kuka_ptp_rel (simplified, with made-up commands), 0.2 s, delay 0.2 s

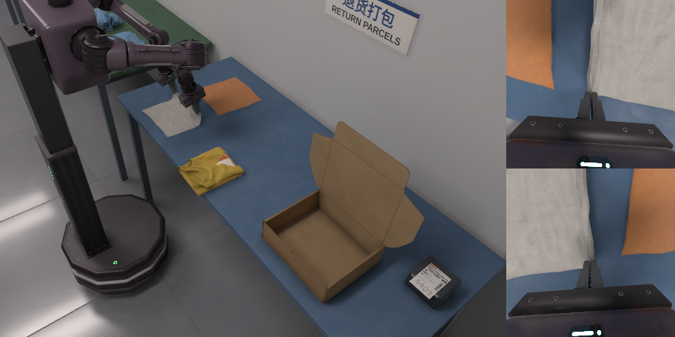R joints 82 20 -120 87 -52 -19 66, 496 -80 863, 23 0 -97, 97 1 23, 2. L joints 75 31 -109 91 -55 -25 56, 492 124 863, 24 0 -97, -97 -1 -24, 2. Torso joints 849. Base. Camera -287 -1461 2042, 45 55 -70, 80 -61 4

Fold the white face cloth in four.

R: PTP_REL {A1 0.54, A2 0.62, A3 -1.74, A4 5.97, A5 0.59, A6 -8.01, A7 3.69}
R: GRIP(0.0)
L: PTP_REL {A1 0.07, A2 2.32, A3 -2.23, A4 6.48, A5 3.13, A6 -7.72, A7 1.36}
L: GRIP(5.6)
